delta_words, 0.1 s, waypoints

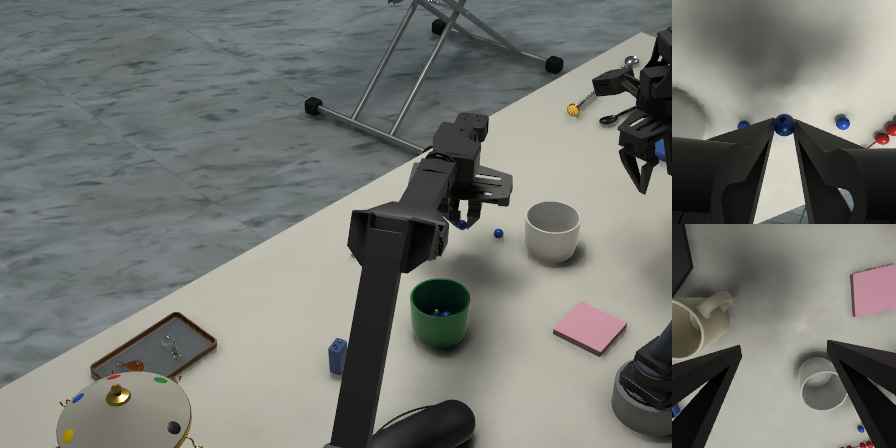R 421 875 1223, 1 100 -4, -76 -2 -64, 66. L 152 983 1276, 10 95 31, -95 1 30, 14. Camera 1047, -3 61 79, 100 5 0

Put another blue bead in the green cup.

R down 1 tipaway 0 L left 15 up 20 near 48 close 9
